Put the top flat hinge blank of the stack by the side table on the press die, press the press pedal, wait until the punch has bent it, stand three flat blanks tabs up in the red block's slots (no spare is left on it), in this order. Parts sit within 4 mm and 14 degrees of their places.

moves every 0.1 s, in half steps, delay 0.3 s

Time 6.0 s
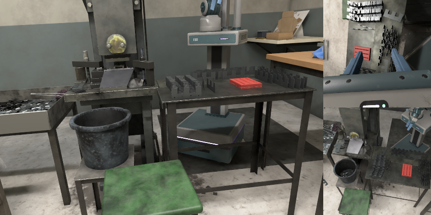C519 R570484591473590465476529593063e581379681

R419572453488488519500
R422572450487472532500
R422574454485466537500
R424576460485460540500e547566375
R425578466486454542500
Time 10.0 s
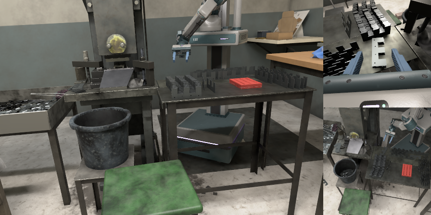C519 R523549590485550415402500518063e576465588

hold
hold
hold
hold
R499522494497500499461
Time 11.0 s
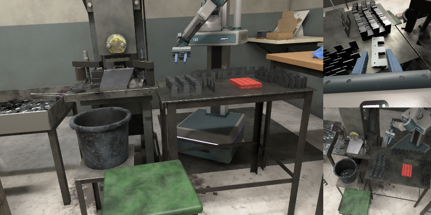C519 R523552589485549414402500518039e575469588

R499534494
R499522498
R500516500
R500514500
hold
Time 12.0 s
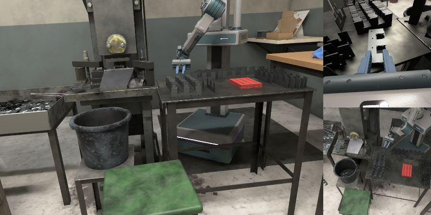C519 R522568584484541410402500518024e570483589

hold
hold
hold
R500506500504498500500
R500502500504498500532
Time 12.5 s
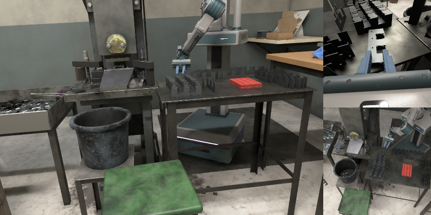C519 R522568584483541410402500518024e570483589

R500500500
hold
hold
hold
R500504500
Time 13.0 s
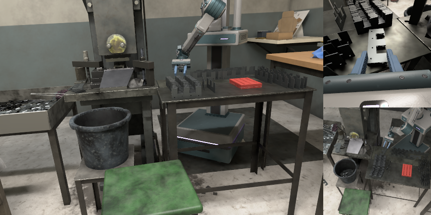C519 R522568584484542411402500517055e571482589

R500508500
hold
hold
hold
hold
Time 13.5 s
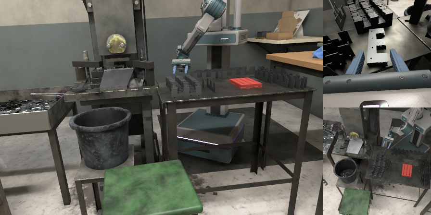C519 R522568584484542411402500517056e571483589

R500502500500500500497
hold
R500502500500500500497
hold
R500502500500500500497
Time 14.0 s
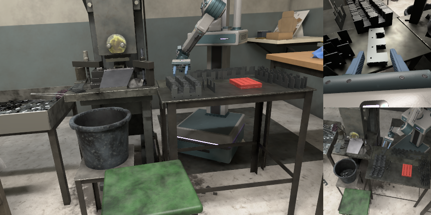C519 R522568584484542411402500517053e571483589

hold
R500504500500500500497
hold
R500502500500500500497
hold
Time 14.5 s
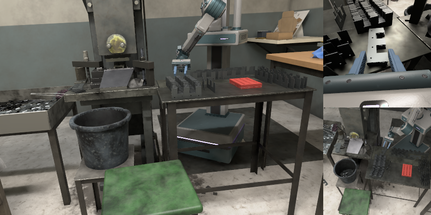C519 R522568584484542411402500517047e571483589

hold
R500502504
R501502509
R502502515
R503502520e491500501
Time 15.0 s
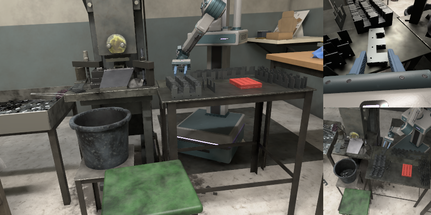C519 R522568584484542411402500517046e571483589

R504502521
R503502520
hold
R500502504
hold
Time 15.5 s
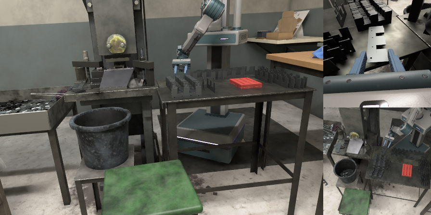C519 R522568588484542411402500518046e569484589

R500502500
hold
hold
hold
hold
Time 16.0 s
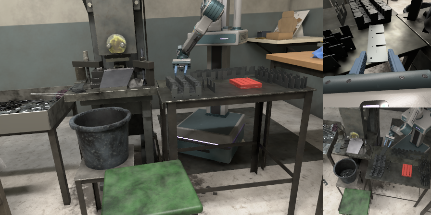C519 R523568590484542411402500517046e569485589

hold
R500502500500500500507
hold
hold
hold
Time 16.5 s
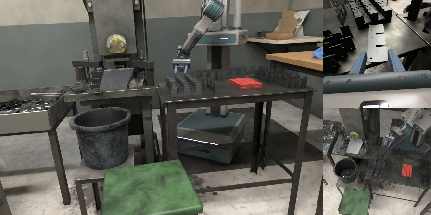C519 R523568590484542411402500517046e569485589

hold
R500506500
R501510502
hold
hold
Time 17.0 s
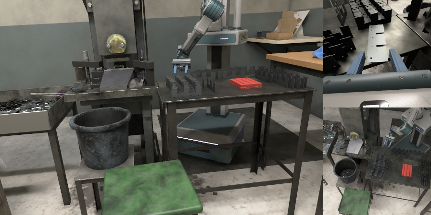C519 R523568590484542411402500517053e569485589

R498502501500502500460
R500502500500502500460
R500502500500500500490
R500502500500500500490
R500502500500500500490
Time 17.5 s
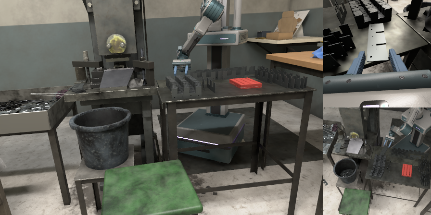C519 R523569590484542411402500518045e569486589

hold
hold
hold
R498500501
R498488501
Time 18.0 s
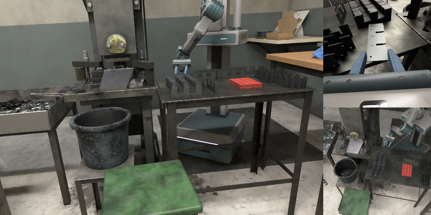C519 R523569590484542411402500518045e569485589

R498472501498500501500
R492448503498504501500
R482436502500510500500
R462446500499522498500
R443468500497532499500
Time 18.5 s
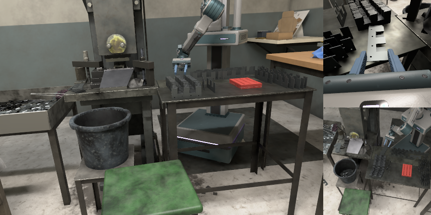C519 R522566590484542411402500518045e569483589

R433482499498538501500e478440506
R434484500500538500500
R438484503500538500500
R442486505500538500500
R449488508500540500500
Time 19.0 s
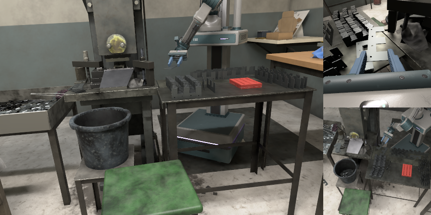C519 R513555590468542415407500536045e567468589

R456488513500540500500
R463490516500538500500
R469492519500538500500
R472494520500538500500
R475494520500538500500
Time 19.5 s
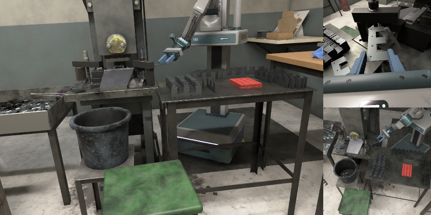C519 R497550592437542434428500569045e567456591

R475494520500538500500
R475494520500534500500e507472507
R482496516500528500500
R488498512500520500500
R496500505
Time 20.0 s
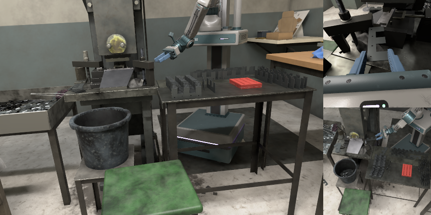C519 R489548598419542460456500590045e571449592

R498500501500502500500
hold
hold
R500502500
hold
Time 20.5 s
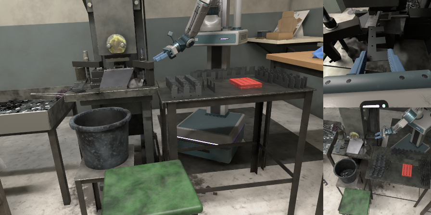C519 R486547600414542472470501595045e572446592

R497502499
R481502495
R456504490
R430504482
R415504477502498499500
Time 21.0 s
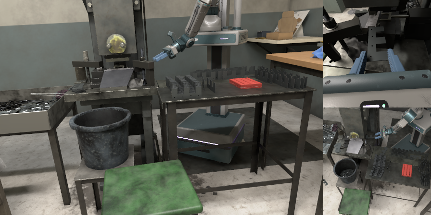C519 R486547600414542472470501595045e572446593

R413506476e442504512
R417506476e446506512
R432506478e455508511
R450504484
R471502492
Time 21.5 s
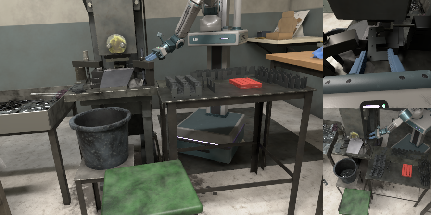C519 R468548595414543472469500595045e560448594

hold
R500502500
hold
hold
hold
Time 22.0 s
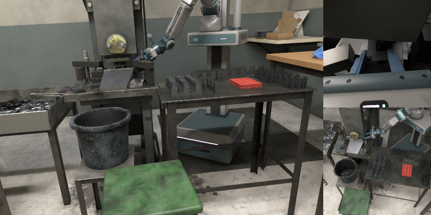C519 R457549592414543472469500595045e553450596

hold
hold
hold
R483502492
R467506485
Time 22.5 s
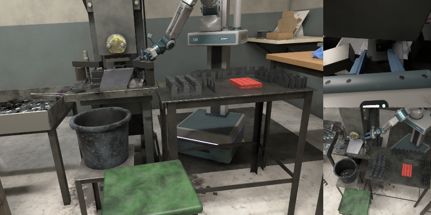C519 R457549591414543472469500595045e553451596

R460510485502500499500
R462510488
R470510490
R480514494
R491514496
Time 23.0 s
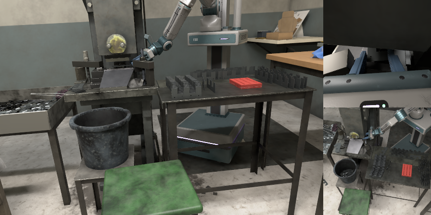C519 R451550589414543472469500595045e550453596

R496510498
R500506500
R500504500499500498510
R500504500499500498507
R502504499500500500500
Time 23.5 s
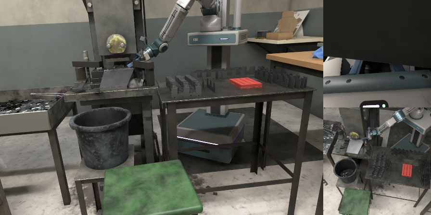C519 R446552588414544472469499595045e547456597

hold
hold
hold
hold
R502506499
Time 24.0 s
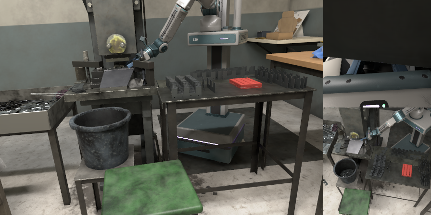C519 R446552588414544472469500595052e547456597

R502508499
hold
hold
hold
R501506502499500498500
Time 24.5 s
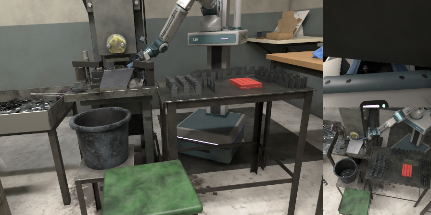C519 R446553588414543472469500595052e547457596

R501504502493502497500
R501502502493502497500
R502500503493502497500
R502496503492504498500
R499496503492504498500
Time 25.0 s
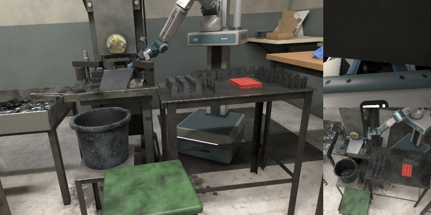C519 R446553588414543472470503595052e546456597

R499496503492502498500
R499496503492502498500
R502498503493502500500
R502502503494502499500
R500502504494504499500e491486508
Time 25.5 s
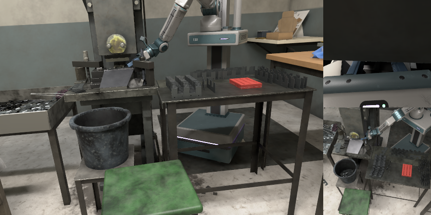C519 R447552588415543471473510596052e545454598

R499500503494504499500
R501502502494502499500
R501502502494502499500
hold
hold
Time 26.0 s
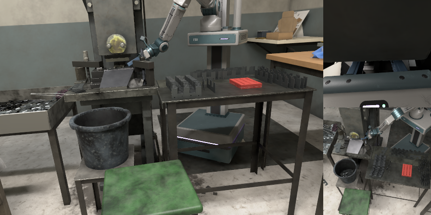C519 R447551589414542471476516596052e543452599

R500502500500500500474
hold
hold
hold
R502502499
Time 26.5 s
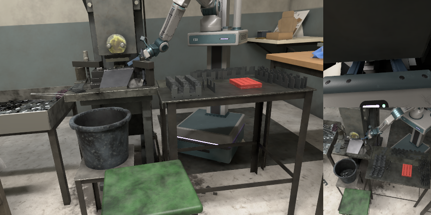C519 R447551589414542471477519595038e542452600

R503502493
R505502485
R505502481
R506502482
R510502494502500499500
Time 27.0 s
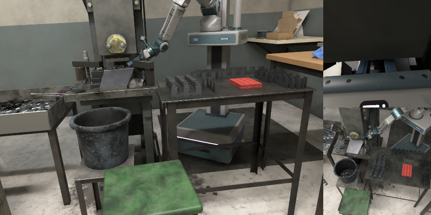C519 R447551589414542471477519595026e543452600

R515500505
R516500507504498502500
R513502506507496503500
R512504504508496502500
R509500504506496501500
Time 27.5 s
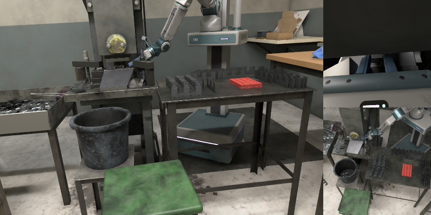C519 R450551586414543471477518596026e545452598

R507502503503498501500
hold
hold
R500502500500500500474
hold
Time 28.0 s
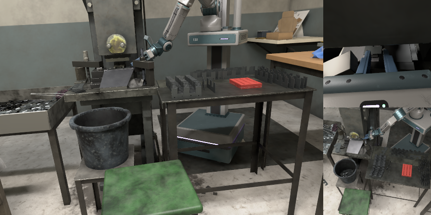C519 R453551588414543470473513596026e548452597

hold
hold
hold
R498502501503498501500
R497504502507498503500
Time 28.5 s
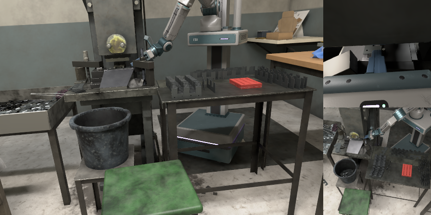C519 R453551588414543470473513596000e548452597

R496506505507498503500
R498506504507496503500
R496504505507496503500
R495504503507496503500
R495506503506498501500
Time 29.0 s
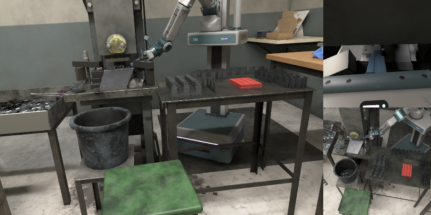C519 R452551588414542471472509596000e549453597

R498506504506498501500
R498506504508496502500
R496508505
R494508506504500500500
R491510505
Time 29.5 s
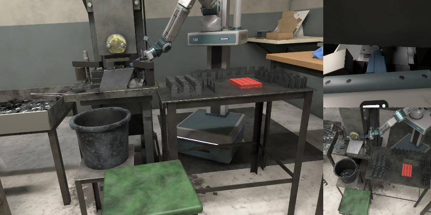C519 R451552589414542470469503595000e549455596

R489510505
R484510505
hold
R483510503
R482510502
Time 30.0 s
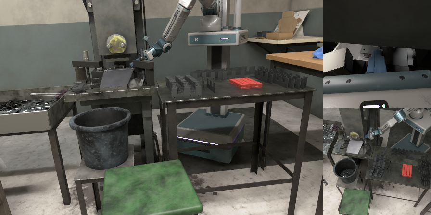C519 R451552589414542470467500594000e549455596

R482510502
hold
R499500498
hold
hold
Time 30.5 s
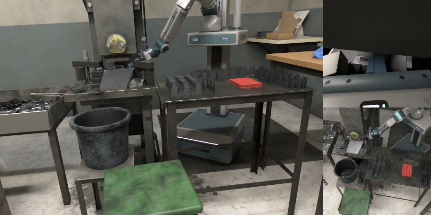C519 R448553590415543471468500595000e547456597

R499502498
hold
hold
hold
R515494505499498503500
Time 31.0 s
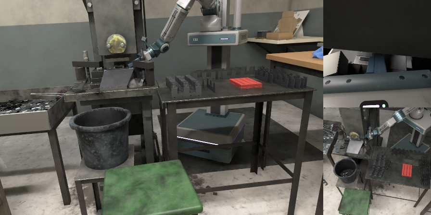C519 R448553589414543471468500595000e547456597

R534484509
R554478516498500504500e536466494
R568478522497502507500e546472490
R577490525495504515500e557500481
R579498524494504520500e567524475
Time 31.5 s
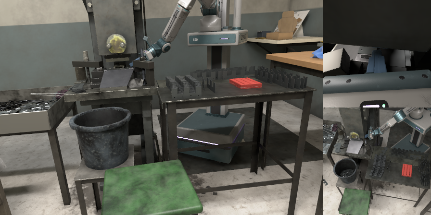C519 R450552590414542470467500594000e550454596

R562504520494504518500
R542504514496504512500
R520502509
hold
hold
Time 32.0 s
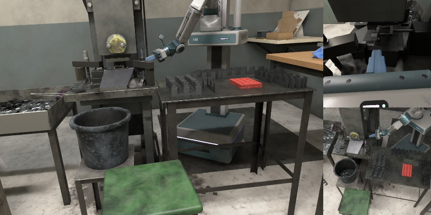C519 R470548596409530471469500595000e564456591

hold
hold
hold
hold
hold
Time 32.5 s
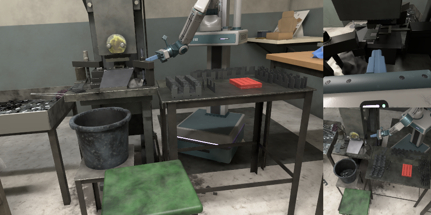C519 R473548597408527471470500595000e566458591

hold
hold
hold
R500504500e531520493
Re568542484
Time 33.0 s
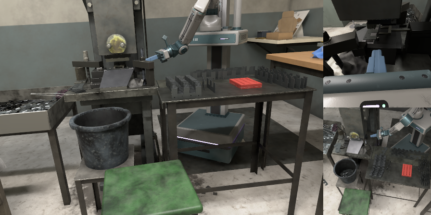C519 R473548597408527471470500596000e566458591

R503504498e587560484
Re588568490
Re587574496
Re582576503
Re576576509
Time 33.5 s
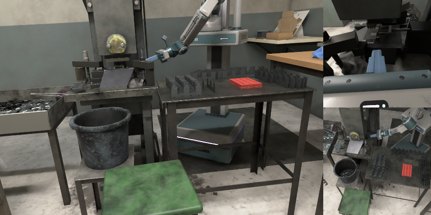C519 R473548597408527471470500595000e577466588

Re566578516
R500504500e560582522
R500504500e554578526
Re546574528
R503502501e541566529
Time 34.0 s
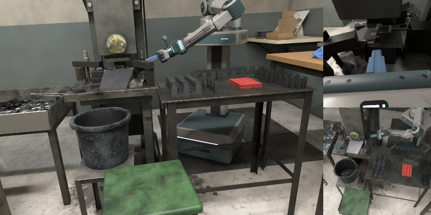C519 R473548597408527471470500596000e598487590

R524494501502498496500e539522518
R550484505505494492500e542466503
R577474507504492488500e552424496
R597468506505490485500
R609468494505490485500e585414520
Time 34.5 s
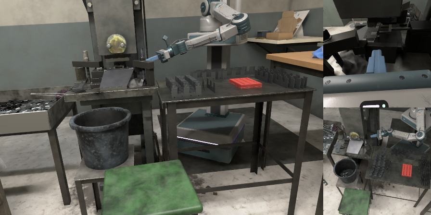C519 R475547597408528471470500595000e610504596

R612472483504492488500
R609478468503492493500
R606484458502492496500
R604486452503494498500
R605486449502494499500
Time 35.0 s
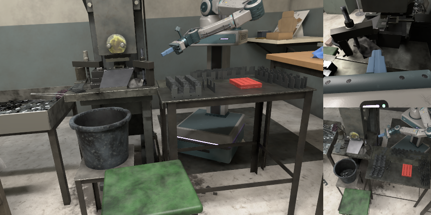C519 R500539596415539465462500593000e630485600

R604486448500494500500
R604488448501494497500
R605488449501492497500
R603486450502492499500
R603486450500494500500
